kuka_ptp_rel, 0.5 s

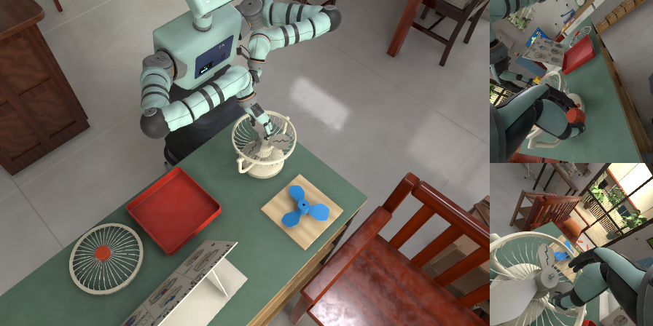R joints 106 63 -68 124 -143 109 -130, 487 -109 204, 0 -1 -100, 100 -2 0, 56, tips 13 5 105, 18 74 106, 3 74 105. L joints 104 53 -67 143 95 -80 84, 325 -5 159, 1 0 -100, -51 86 0, 24, tips 12 -21 104, 18 -57 106, 3 -58 105. Torso joints 176. Base. Camera 1000 -688 1230, -38 37 -85, 69 72 1

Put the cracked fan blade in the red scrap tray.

R: PTP_REL {A1 0.54, A2 -3.69, A3 -1.22, A4 -1.47, A5 -1.64, A6 0.47, A7 1.66}
R: GRIP(56.6)
L: PTP_REL {A1 -26.83, A2 -11.39, A3 17.52, A4 1.78, A5 1.60, A6 -23.10, A7 -6.07}
L: GRIP(8.8)
L: SET_thumb({thumb_x -0.1, thumb_y -1.6, thumb_z 0.0})
L: SET_index({index_x 0.5, index_y 1.1, index_z -0.2})
L: SET_middle({middle_x -0.3, middle_y -1.7, middle_z 0.5})
SET_torso({t1 -1.4})
